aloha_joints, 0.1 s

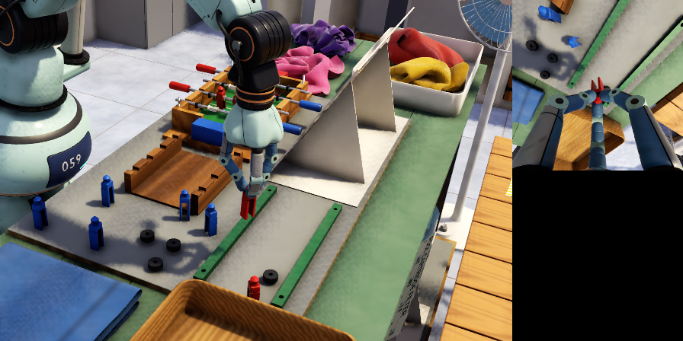R joints 16 32 78 3 60 -22, 544 -154 166, 1 -1 -100, 100 9 1, 8, tips 0 -11 146, 10 6 146, -11 6 147. Torso joints 230. Base. Camera 885 -963 726, -32 79 -52, 91 41 6
[0.273, 0.552, 1.357, 0.051, 1.055, -0.384, 0.06, 0.000, -0.011, 0.146, 0.010, 0.006, 0.146, -0.011, 0.006, 0.147, 0.230, 0.000, 0.000, 0.000]

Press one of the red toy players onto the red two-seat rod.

[0.174, 0.449, 1.497, 0.032, 1.014, -0.322, 0.00, 0.000, 0.000, 0.139, -0.004, -0.003, 0.137, 0.005, -0.003, 0.136, 0.230, 0.000, 0.000, 0.000]
